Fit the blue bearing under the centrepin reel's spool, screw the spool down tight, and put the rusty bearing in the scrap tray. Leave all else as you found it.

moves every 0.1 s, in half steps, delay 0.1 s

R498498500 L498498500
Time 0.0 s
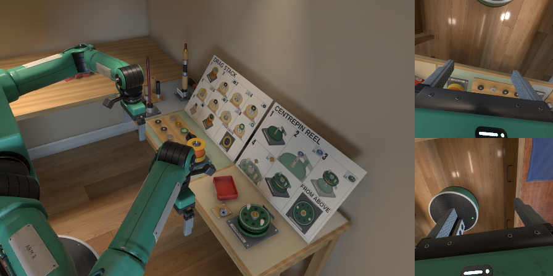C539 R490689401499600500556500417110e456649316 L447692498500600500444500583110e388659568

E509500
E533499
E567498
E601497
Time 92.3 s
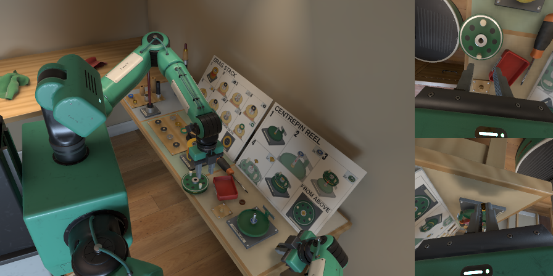C539 R569727404467577555437526427008e543659296 L508716471501600500587499550038e457634547

L477540520
L491530508
L498514501500500500500
hold
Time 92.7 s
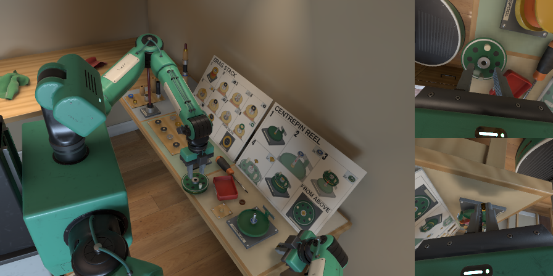C539 R569727404467577555437526427008e543659296 L504724475500600500586500552038e455638549

L498498499
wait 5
L499498498
hold
L498500499
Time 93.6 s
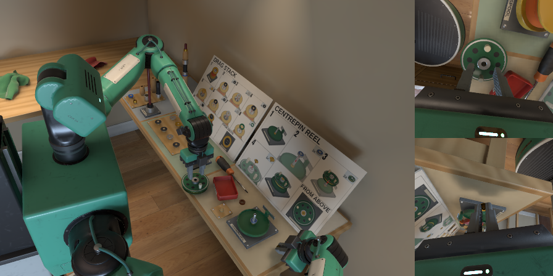C539 R569727404467577555437526427008e543659296 L504724475500600500586500552038e455638549

hold
hold
L498508501
L498522501
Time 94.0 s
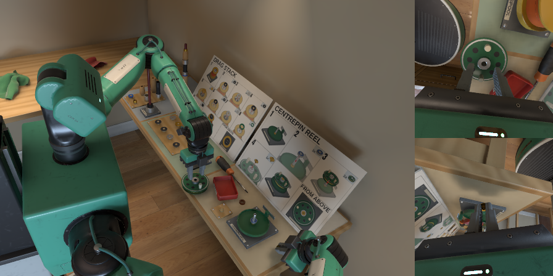C539 R569727404467577555437526427008e543659296 L504724475500600500586500552038e456639549

L498532501
L498534501
L498522501
L498508499
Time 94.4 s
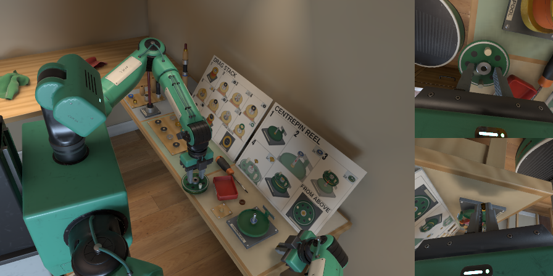C539 R569727404467577555437526427008e543659296 L504731475500600500586500552038e457642549

L498500499
hold
L498498501500500500462
hold
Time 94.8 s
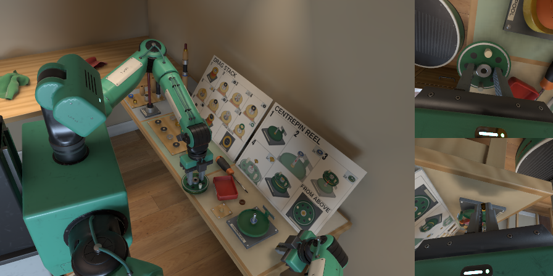C539 R569727404467577555437526427008e543659296 L504731475500600500586500552038e457643549

hold
hold
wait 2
L498486499e498488499
L498468499e494478498
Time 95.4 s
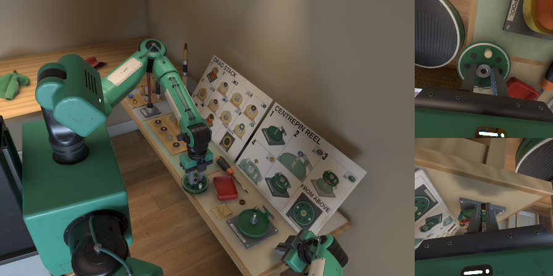C539 R569727404467577555437526427008e543659296 L504731475500600500586500552028e457643549

L498442499e488468498
L499422498e480462502
L504414493e487460496
L513420485500498500500e500462487
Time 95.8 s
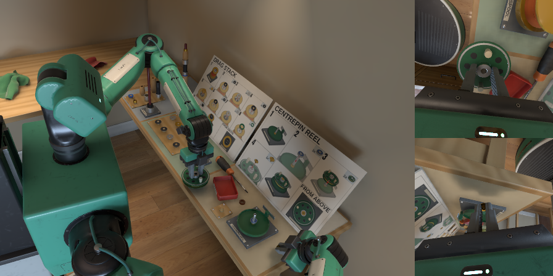C539 R569727404467577555437526426008e543659296 L504719475500600500586500552028e454634549

L535444467500496500500e534470471
L556470448500496500500e565480453
L571488434500494500500e583490440
L575496425500494500500e588498433
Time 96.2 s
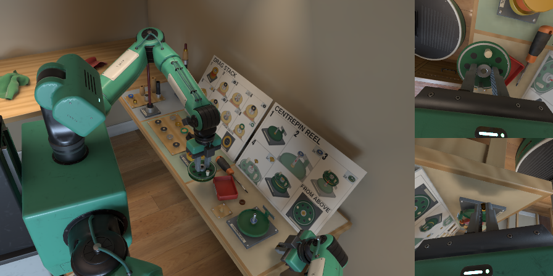C539 R569727404467577555437526427008e543659296 L513709467500600500584500554028e465629540

L578496423501494498500e585500428
L578498423501492498500e582506423
L577498425499492498500e573508424
L580498424499492498500e571512417
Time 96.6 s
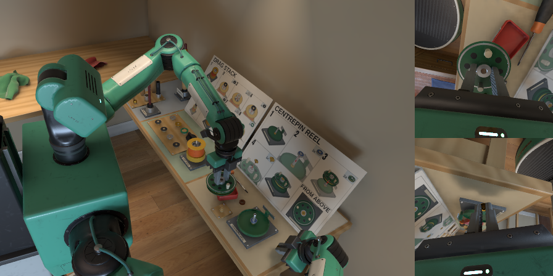C539 R569727404467577555437526426008e543659296 L527709453500600501582500557028e478629528

L579498426499494498500e565516417
L577498425500494500500e559516416
L568498435500494500500e549514421
L556504448501494498500
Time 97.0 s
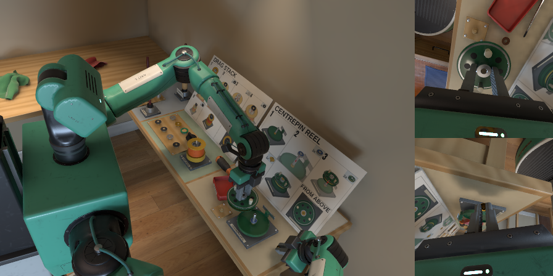C539 R569727404467577555437526427008e543659296 L546709435499600500579501562028e494632507

L535512469
L515518486
L502514499
hold
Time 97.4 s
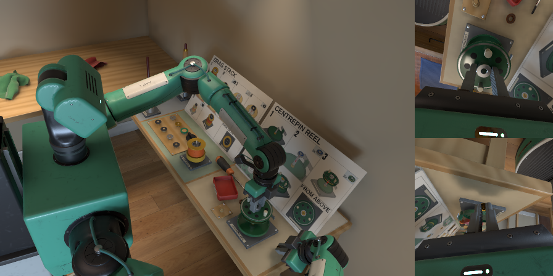C539 R569727404467576555437526427008e543659296 L553711429500600501577500564028e497634501

hold
hold
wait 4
L497496503
hold
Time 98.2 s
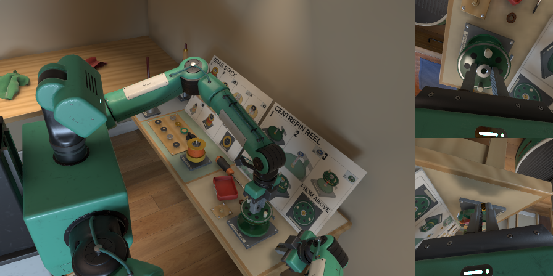C539 R569727404467577555437526427008e543659296 L553712429500600501577500564028e497635501

hold
hold
L498500499
L498502499
L498504499498500499500
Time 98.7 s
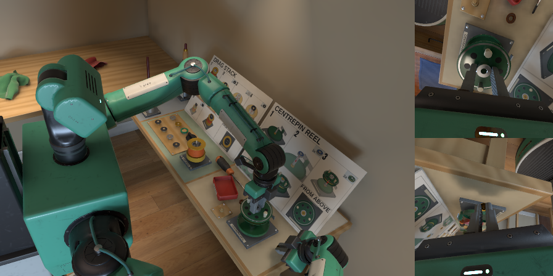C539 R569727404467577555437526427008e543659296 L553713429500600501577500564028e498635501

L498504501
L498502501500492500500
L496500501500476500500
L496500499500464500500
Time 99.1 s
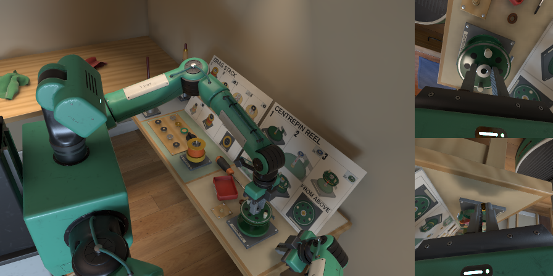C539 R569727404467577555437526427008e543659296 L553714429500600500572500569028e498636502

L498502501500460500500e500492494
L498502501500460500500
L498502501500458500500
L498502501500468500500
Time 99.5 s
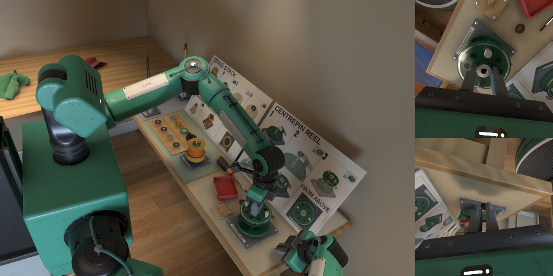C539 R569727404467576555437526427008e543659296 L553715429500600500549500587028e498634501

L498504501501484498500
L498506501
L498508501
L498506501500510500500
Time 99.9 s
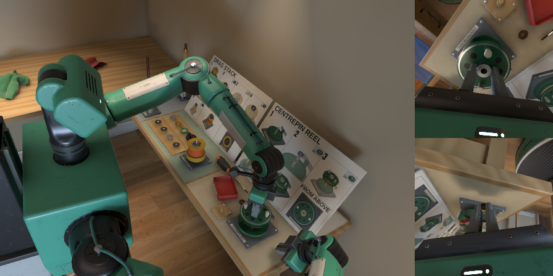C539 R569727404467577555437526427008e543659296 L553716429500600500543499590028e498634500

L498504501500524500500
L498502501500536500500e504512499
L498500501500540500500
L498500501500540500500
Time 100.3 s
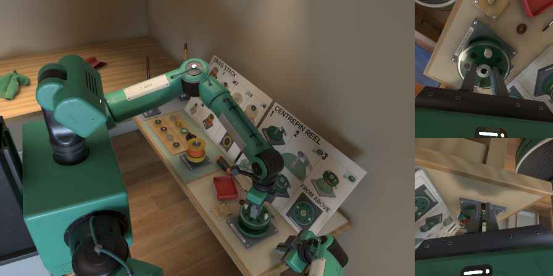C539 R569727404467576555437526427008e543659296 L553717429500600500562500579028e498636501

L498502501500540500500
L498502501500540500500e502510501
L498500501500540500500
L498502499500532500500
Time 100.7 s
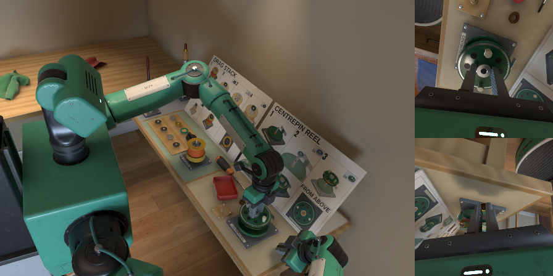C539 R569727404467577555437526427008e543659296 L553718429500600500579500561028e498638501

L498506499
L498508501500504500500
L498508501
L498508501
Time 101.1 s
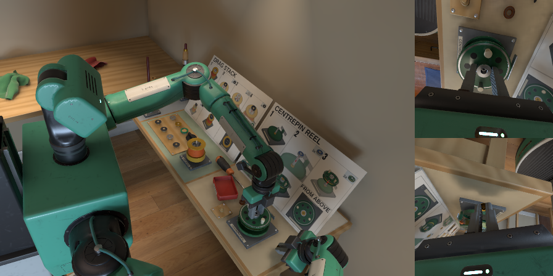C539 R569727404467577555437526427008e543659296 L553720429500600500586500552028e499640502

L496508501
L496506501
L498502501
hold
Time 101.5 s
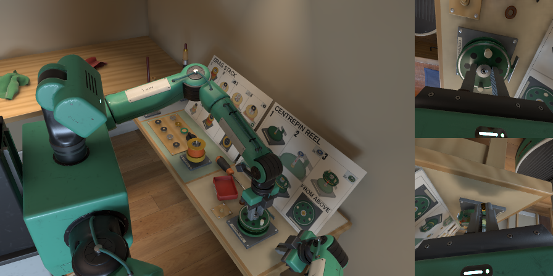C539 R569727404467577555437526427008e543659296 L553721429500600500586500552028e499641502

hold
L498500501500500500510
hold
hold
hold
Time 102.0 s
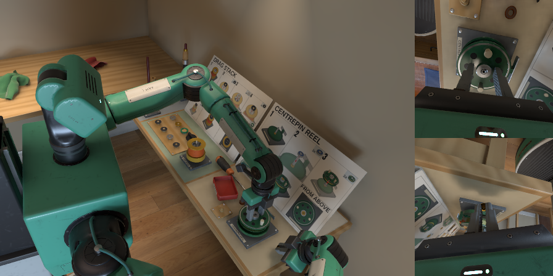C539 R569727404467576555437526427008e543659296 L553722429500600500586500552038e499641502

L498494499
L498490499
L498480501
L498470501e496484501
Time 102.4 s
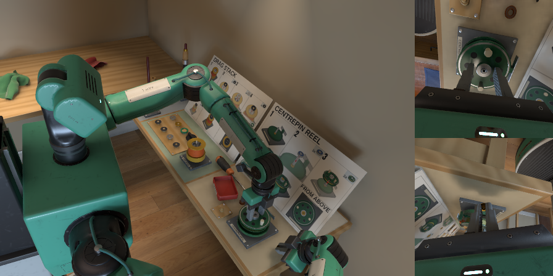C539 R569727404467577555437526427008e543659296 L553721429500600500586500552038e499640501

L496452507501500498506e493474502
L491432516e486466512
R498492501499500498500 L482432538501500496500e474460532
R498480499495500496500 L474452565504500495500
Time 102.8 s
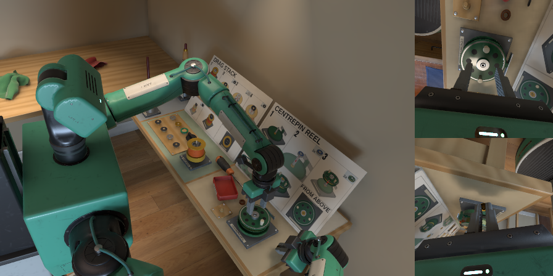C539 R569727404467577555437526427008e543659296 L552710431501600501586499552044e495632505

R498458499488500492500 L465476588506500494500
R499434498480500490500 L461490599508500494500
R494424505475500486500 L459496605509500492500e444484573
R486434519470500482500 L459498605509502492500e438484571
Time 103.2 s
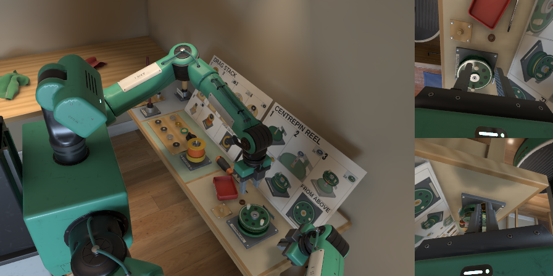C539 R569717403472584547439522424008e543651298 L545705449506600505585492552044e484628521

R473456542469500480500 L458498604509502492500e435488568
R457476564465500479500 L459498607509500492500e434494565
R447490578463500478500 L459498607509500492500e429498566
R443496583463500478500 L459498605509500492500e426502563
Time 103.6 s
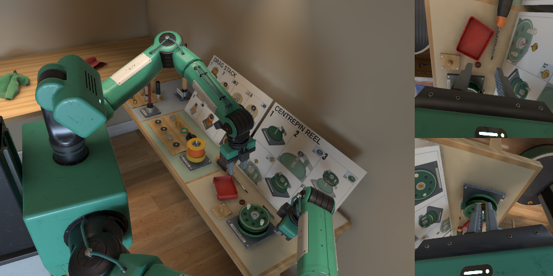C539 R563710413485595525441512420008e548636315 L537705471512599511585484550044e469626535

R449500576469500480500 L462506595509500492500e434508553
R455502564472502483500 L472514579508500494500e445512544
R468508544481502488500 L483522555e466516529
R482518524489500495500 L495528530502500499500
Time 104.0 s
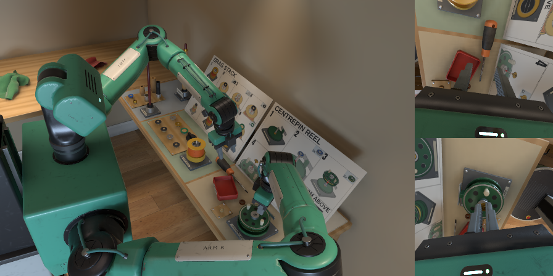C539 R553710428498600503441502419008e551627339 L531707490517597516584477549044e457628545

R494518506 L501522511
L502510501
R499500498
R498498499501500498500
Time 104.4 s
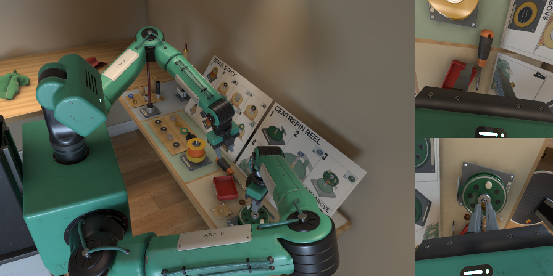C539 R552713430500600500442500419008e551627342 L531711493517597517584477549044e457630545

R498498499
hold
hold
hold
hold
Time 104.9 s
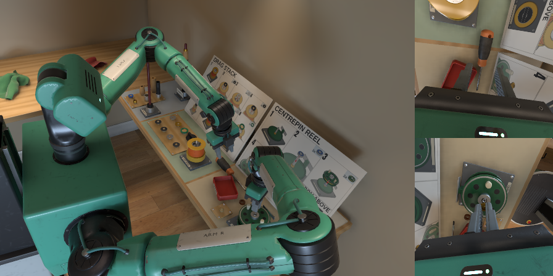C539 R552713430500600500442500419008e551627342 L531711493517597517584477549044e457630545

R499498498 L499498498
R499500496 L499498496
hold
hold
hold
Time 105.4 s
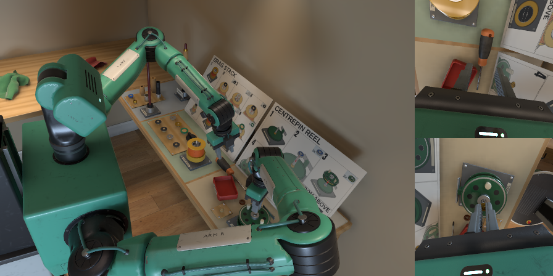C539 R552713429500600500442500419008e551627342 L531711492517597517584477549044e457630545

hold
R501502498
R501506498
R501510498
R498510499
R498510499
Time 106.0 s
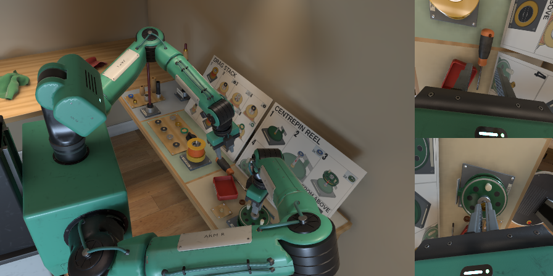C539 R553715429500600500442500419008e551628342 L531711492517597517584477549044e457630545

R498508499500496500500
R499506498500484500500e502506507
R499504498500470500500
R498502499500462500500
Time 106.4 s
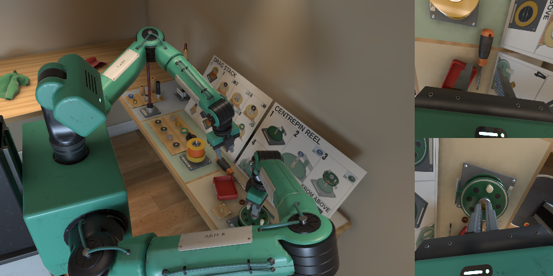C539 R553717429500600500451500413008e552629342 L531711492517597517584477549044e457630545

R498502499500460500500
R498500499500460500500
R499500498500462500500
R499502498500476500500
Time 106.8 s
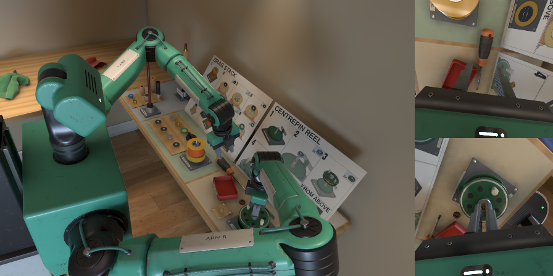C539 R553717429500600500478500403008e552632342 L531711492517597517584477549044e457630545

R499504498
hold
hold
R499500498500542500500e497488510 L491498510
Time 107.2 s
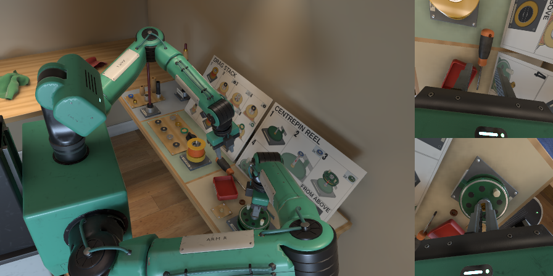C539 R553718429500600500481500402008e553632341 L531711492517597517584477549044e457630545

R499500498500586500500 L485500521
R499500498500606500500 L485510527
R499500498500608500500e494482513 L493526523
R499500498500608500500 L503550518
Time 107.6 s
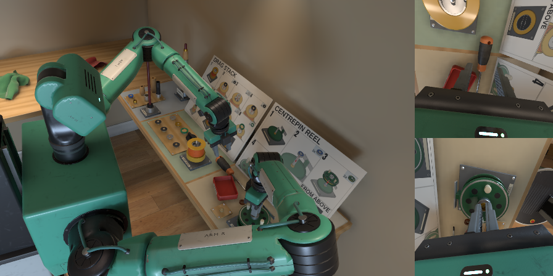C539 R552718429500600500431500428008e552629342 L529713497517597517584477549044e454630547

R499500498500608500500 L510568514
R499500498500606500500e493480515 L513576512e524536497
R499500498500606500500 L511572512e525532495
R499500498500606500500 L510556509
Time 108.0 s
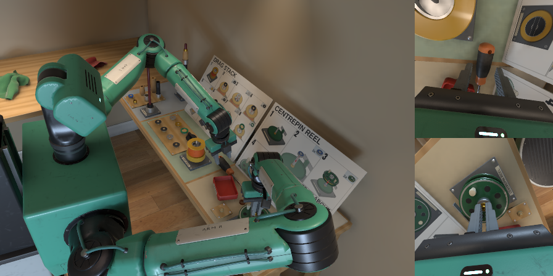C539 R552718429500600500400500506008e550623345 L531729500517597517584477549044e457639548

R499500498502608501500 L506540506
R499500498502606501500e489478515 L503518503
R499500498500606500500e491484514 L498504499500500500460
R499500498500606500500e497494510 L499498498500500500460
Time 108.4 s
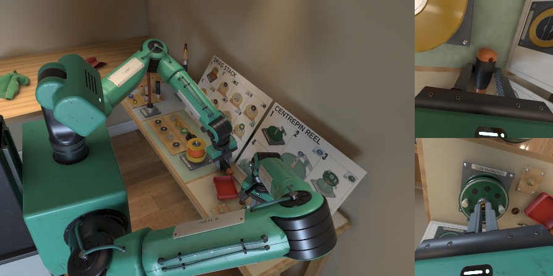C539 R552718429500600500433500574008e548619347 L532735501517597517584477549043e458642548

R499500498500606500500e506510502 L499496498500500500460
R499500498502608501500 L499498498500500500490
R499500498502608501500e503506503 L499498498500500500490
R499500498500608500500e503506503 L498498499500500500490
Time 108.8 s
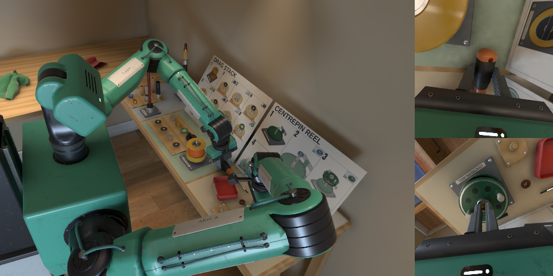C539 R552718429500600500503500600008e548619347 L532735501517597517584477549034e459642548

R499500498499608502500
R499500498501608502500e502506501
R499500498500608500500
R499500498500606500500
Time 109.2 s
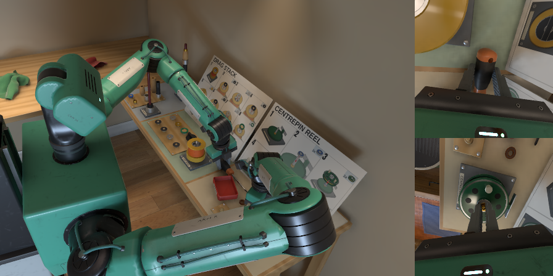C539 R552718429500600500565500576008e548618348 L532735501517597516584477549034e459642548

R499500498500600500515
R499500498500564500500
R500500500500524500500
R500498500
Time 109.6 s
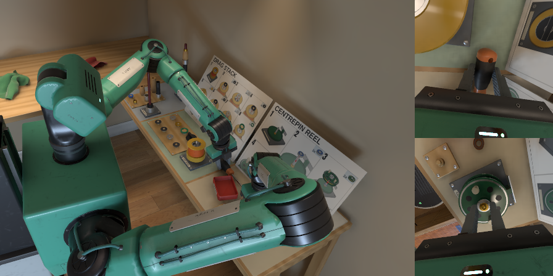C539 R552718429500600500596500528023e546615350 L532735501517597517584477549034e458642548

hold
hold
R499498498500456500500 L497484495
R498498499500414500500 L494466492
R499498498500394500500 L490436486501504496500
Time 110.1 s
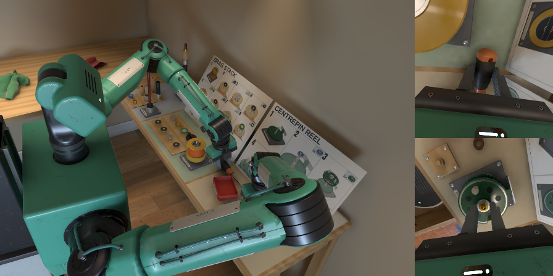C539 R553718429500600500588500547023e547618348 L532733501517597517584477549034e458640548

R499498498501392498500 L489412482502512494500e477458501
R496498499501392498500 L494406479504530487500e465456506
R496498499500392500500 L503416476505550476500e457470512
R499500498498392499500 L511432476507564471500e450488520
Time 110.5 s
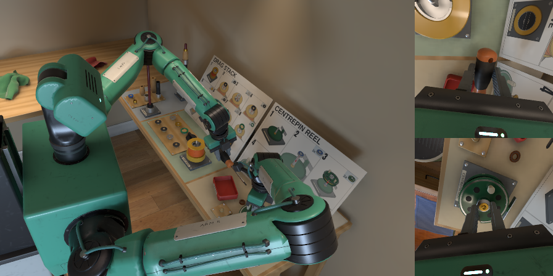C539 R552718429500600500530500595023e550624345 L531716497526595515589470535034e450632550

R500500500498392499500 L516442476508572467500e447500523
R498500499501392498500 L516448474509574465500e444510525
R498498499501392498500 L515446471509574465500e442514526
R499498498500392500500 L513444471511574464500e445514521
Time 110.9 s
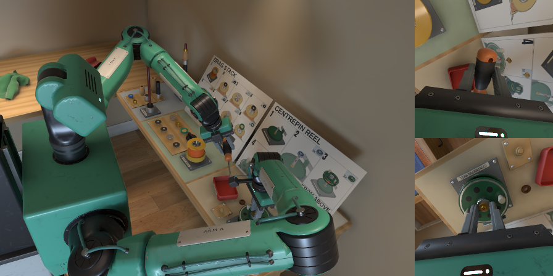C539 R553718429500600500463500593023e551627344 L534706493549587503587451493034e441632554

R498498499500392500500 L513442471516574461500e450512518
R498500499500394500500 L513446472524566457500e460514515
R499500498501390498500 L514444475532560449500e467514511
R499498498501392498500 L513448477540550445500
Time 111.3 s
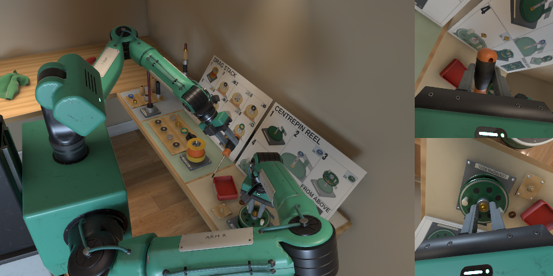C539 R552718429500600500405500532023e553633342 L537693487570569480549434443034e429635558

R499498498498392499500 L513448479543540440500
R498498499498392499500e504516499 L513452479544534438500
R498500499500390500500 L512452481545530436500
R498498499500390500500 L510452480547528437500
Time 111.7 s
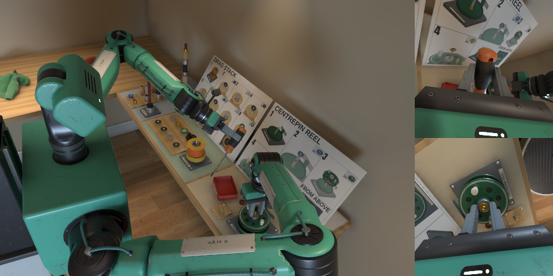C539 R552718429500600500410500456023e554636341 L540683483587542475502446416034e426644560

R499498498500392500500e504514501 L509450478547526437500
R499498498501392498500 L507452477543526440500
R499500498501394498500 L504458480540524445500
R499500498500392500500 L503470484529518459500
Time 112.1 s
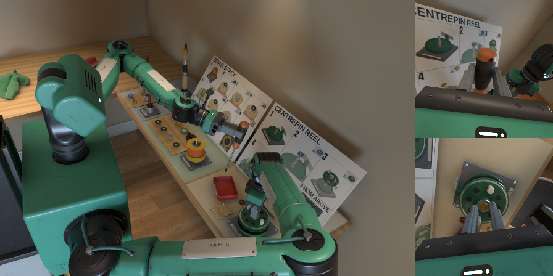C539 R552718429500600500467500406023e554639340 L542673479593511466468482407034e424655562

R501498498498392499500e502512499 L502480488519512472500
R499498498498392499500 L500488494510506486500
R498498499500392500500e502508501
R498498499500390500500 L499496498
